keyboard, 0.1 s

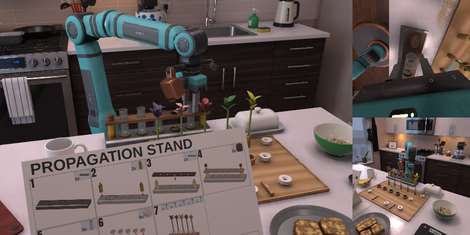R 46 479 1122, 0 100 0, 61 0 -79, 40. Camera 582, 0 42 91, 100 1 0

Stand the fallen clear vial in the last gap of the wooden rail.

> r5
